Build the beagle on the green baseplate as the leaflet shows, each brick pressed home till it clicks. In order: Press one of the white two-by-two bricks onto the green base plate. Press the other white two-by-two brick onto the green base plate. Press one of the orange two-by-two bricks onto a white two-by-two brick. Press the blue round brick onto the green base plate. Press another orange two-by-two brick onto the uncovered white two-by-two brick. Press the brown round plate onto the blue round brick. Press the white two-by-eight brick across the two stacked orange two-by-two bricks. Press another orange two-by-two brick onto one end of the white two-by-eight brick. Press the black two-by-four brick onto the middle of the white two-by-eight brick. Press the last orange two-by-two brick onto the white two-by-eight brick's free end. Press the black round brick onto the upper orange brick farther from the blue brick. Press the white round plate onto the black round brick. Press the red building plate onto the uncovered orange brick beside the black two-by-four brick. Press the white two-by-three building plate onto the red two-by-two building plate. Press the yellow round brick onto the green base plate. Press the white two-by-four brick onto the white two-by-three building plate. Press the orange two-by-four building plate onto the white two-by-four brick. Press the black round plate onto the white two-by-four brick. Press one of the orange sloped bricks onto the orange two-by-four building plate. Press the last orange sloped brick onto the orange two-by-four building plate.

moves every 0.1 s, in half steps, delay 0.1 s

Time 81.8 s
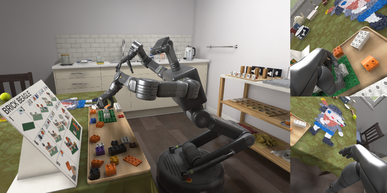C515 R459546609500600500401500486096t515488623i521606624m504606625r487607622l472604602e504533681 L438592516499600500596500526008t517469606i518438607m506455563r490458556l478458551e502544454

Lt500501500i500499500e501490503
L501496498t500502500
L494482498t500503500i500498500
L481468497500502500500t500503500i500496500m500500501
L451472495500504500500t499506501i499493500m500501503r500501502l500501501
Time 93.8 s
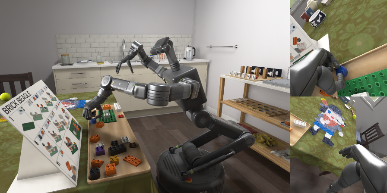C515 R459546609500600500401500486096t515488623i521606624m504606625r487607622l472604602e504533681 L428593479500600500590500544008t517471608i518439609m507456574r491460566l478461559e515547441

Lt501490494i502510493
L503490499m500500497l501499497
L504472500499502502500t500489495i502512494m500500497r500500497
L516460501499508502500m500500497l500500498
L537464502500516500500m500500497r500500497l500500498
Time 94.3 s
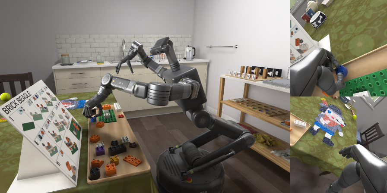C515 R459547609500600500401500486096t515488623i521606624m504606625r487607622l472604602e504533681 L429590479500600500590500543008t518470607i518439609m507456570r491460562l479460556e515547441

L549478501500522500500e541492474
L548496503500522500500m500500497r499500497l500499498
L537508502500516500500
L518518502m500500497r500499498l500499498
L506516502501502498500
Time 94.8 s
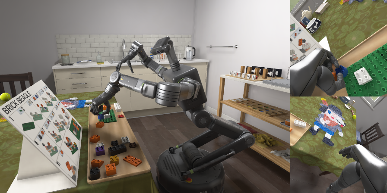C515 R460546609500600500401500486096t515488623i521606624m504606625r487607622l472604602e504533681 L439588479499600500596501528008t518470607i518439609m507456565r490460558l479459553e524546435

hold
L503500499m500499498r499499499l500499499
hold
hold
L501498498500502500500r500499499l500500499
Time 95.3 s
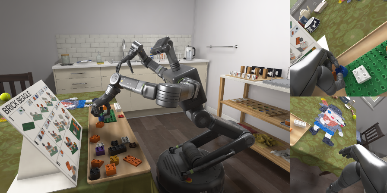C515 R459546609500600500401500486096t515488623i521606624m504606625r487607622l472604602e504533681 L440589479500600500596500527008t518470607i518439609m507455562r490459557l478458552e524547435

L500498496501504498500
L500500496
hold
L503502499
L504502500
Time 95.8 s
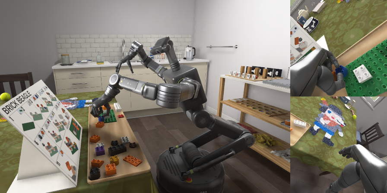C515 R459546609500600500401500486096t515488623i521606624m504606625r487607622l472604602e504533681 L439590479501600501597499526008t518470607i518439609m507455562r490458556l478458551e525547435

L502502504
L500500504t500491495i501511494r500499499
L497500501
L498500496i502512494
L502500494t501490494i503512493
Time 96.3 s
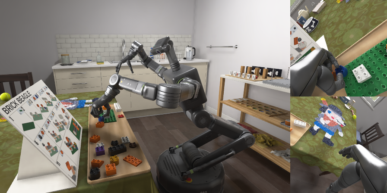C515 R460546609500600500401500486096t515488623i521606624m504606625r487607622l472604602e504533681 L439590479501600500597499526008t517470607i518439609m507455562r490457556l478458551e525548435

L505502496
L506504499
L503508502
hold
hold
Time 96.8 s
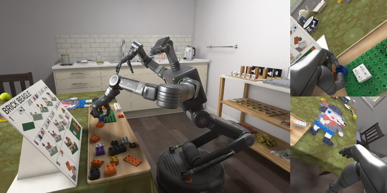C515 R460546609500600500401500486096t515488623i521606624m504606625r487607622l472604602e504533681 L439591478500600500597499526008t519470607i520438609m507455562r490457555l478458551e525548435

hold
L503512502
L503520502
L503524502
L503526502
hold
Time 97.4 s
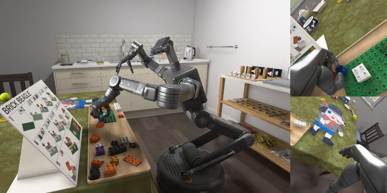C515 R460546609500600500401500486096t515488623i521606624m504606625r487607622l472604602e504533681 L439592478500600501597500526008t519470606i520438608m507455562r490457555l478458551e525548434

L503524502499502497500
L502514501
L503506502
L503504502
L503504502
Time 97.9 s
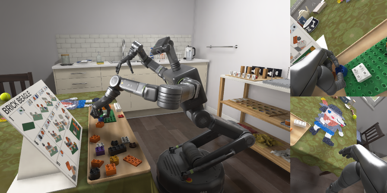C515 R459547609500600500401500486096t515488623i521606624m504606625r487607622l472604602e504533681 L439592478500600501597500526008t519470606i520438608m507455562r490457555l478458551e525549434

hold
L503504502
Lt500492496i500510496
L503500502t500497499i500503499
L503498502t500501500i500499500
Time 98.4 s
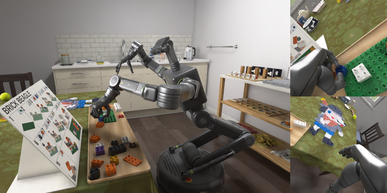C515 R459546609500600500401500486096t515488623i521606624m504606625r487607622l472604602e504533681 L439592479500600501597500525008t518470607i519438608m507455562r490457555l478458551e525549434

L503498499t501502500
L503494499t500503500i500498500
L504478491500504500500t500503500i500497500
L504464476500510500500t499505500i500493500m500501502r500501501l500501501
L506464447500520500500t499506500i499492500m500501506r500501502e534492484
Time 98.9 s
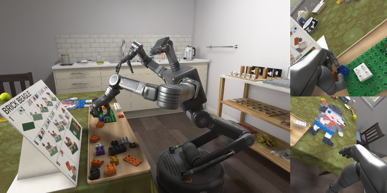C515 R459546609500600500401500486096t515488623i521606624m504606625r487607622l472604602e504533681 L440589477501600500597499523013t519473607i519435608m507455562r490457555l478458551e526548434

L508476422500530500500t498504500i498494500m500500507r500501505l501502505
L510486407500536500500m500500506r500501504l501501504
L511492405500538500500m500500506r500501507l501501506
L509496406501538503500i499500500
L509500408499538502500r500501505l500501504
